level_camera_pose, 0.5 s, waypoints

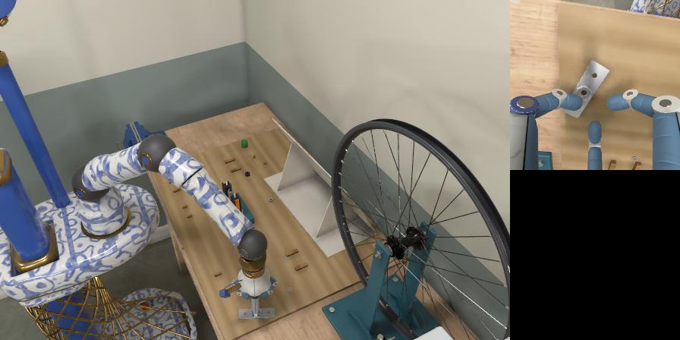R -46 1095 686, -1 100 0, -4 0 100, 36, tips 0 -26 133, 23 13 133, -22 13 132. Base. Camera 1140, -3 66 75, 100 4 0
R489774422499600500496500600036t500500500i500500500m500500500 B500500500

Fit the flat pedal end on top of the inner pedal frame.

R489776417499600499498501600036i499500500
